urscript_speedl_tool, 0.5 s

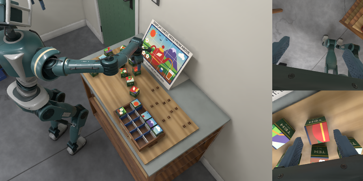R 4 1117 1027, 0 100 0, 40 0 -92, 64. L -708 907 1423, 0 100 0, 81 0 -59, 110. Base. Camera 2011, 0 81 59, 100 0 0

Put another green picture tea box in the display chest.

speedl(in_tool([-0.001, -0.002, 0.021, 0.00, -0.01, 0.00]), a=5) # right
rq_move(107) # right
speedl(in_tool([0.000, 0.000, 0.000, 0.00, 0.00, 0.00]), a=5) # left
rq_move(0) # left
set_base([0.000, 0.000, 0.000])
